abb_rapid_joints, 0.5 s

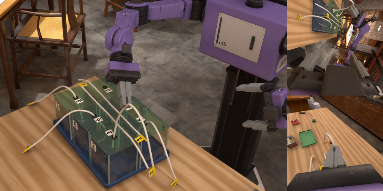R joints 93 24 97 62 91 50 -47, 737 -25 305, 54 65 -53, 83 -51 22, 5. L joints 132 48 37 68 38 -103 24, 565 260 354, -4 -90 -44, -9 -44 89, 94. Torso joints 728. Camera 1385 564 966, -63 -51 -59, -66 75 5
T_ROB_R: MoveAbsJ [93.4,24.5,97.3,62.1,91.3,49.8,-46.8], vmax, fine, tool0;
T_ROB_R: g_MoveTo 5.0;
T_ROB_L: MoveAbsJ [132.4,48.3,36.6,67.8,38.1,-102.9,23.7], vmax, fine, tool0;
T_ROB_L: g_MoveTo 94.0;
Set_torso [727.6];

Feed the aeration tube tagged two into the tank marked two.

T_ROB_R: MoveAbsJ [83.6,28.0,97.4,64.8,92.5,41.8,-50.2], vmax, fine, tool0;
T_ROB_R: g_MoveTo 5.8;
T_ROB_L: MoveAbsJ [132.5,48.3,36.6,67.9,38.0,-102.8,23.7], vmax, fine, tool0;
